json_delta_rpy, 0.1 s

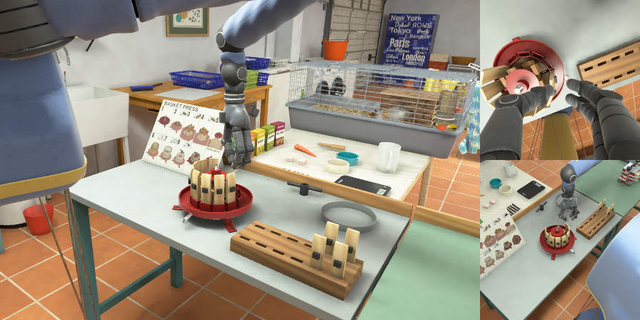R 634 -37 1017, 0 -8 -100, -13 -99 8, 21, tips 0 -23 176, 15 21 178, -15 21 178. Base. Camera -22 -906 1415, 58 74 -34, 80 -60 4

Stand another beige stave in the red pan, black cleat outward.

{"arm": {"position": {"x": 3.1, "y": -12.8, "z": -0.2}, "rotation": {"roll": 0.1, "pitch": 0.0, "yaw": -8.8}, "grip": 0.15}}
